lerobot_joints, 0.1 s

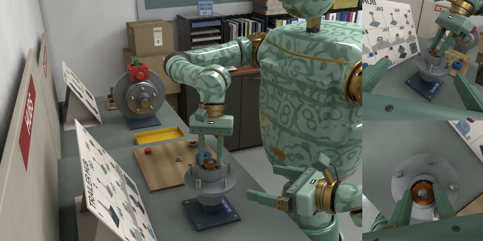R joints 93 11 -84 101 108 -100 -113, 444 58 165, 17 22 -96, 80 -60 1, 34. L joints 2 42 18 119 -90 80 -78, 417 253 203, 39 -90 -18, -92 -40 0, 110. Torso joints 334. Base. Camera 862 765 664, -39 -82 -42, -90 44 -4
{"right_j1.pos": 93.0, "right_j2.pos": 11.3, "right_j3.pos": -83.6, "right_j4.pos": 101.0, "right_j5.pos": 108.1, "right_j6.pos": -100.2, "right_j7.pos": -112.7, "right_grip.pos": 31, "left_j1.pos": 1.6, "left_j2.pos": 42.3, "left_j3.pos": 17.8, "left_j4.pos": 119.1, "left_j5.pos": -89.7, "left_j6.pos": 80.3, "left_j7.pos": -77.5, "left_grip.pos": 100, "t1.pos": 333.8, "forward.pos": 0.0, "left.pos": 0.0, "turn_left.pos": 0.0}

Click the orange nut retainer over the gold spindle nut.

{"right_j1.pos": 93.4, "right_j2.pos": 11.2, "right_j3.pos": -83.4, "right_j4.pos": 100.8, "right_j5.pos": 108.6, "right_j6.pos": -100.4, "right_j7.pos": -112.8, "right_grip.pos": 41, "left_j1.pos": 1.5, "left_j2.pos": 42.3, "left_j3.pos": 17.7, "left_j4.pos": 119.1, "left_j5.pos": -89.7, "left_j6.pos": 80.3, "left_j7.pos": -77.6, "left_grip.pos": 100, "t1.pos": 334.2, "forward.pos": 0.1, "left.pos": 0.0, "turn_left.pos": 0.0}
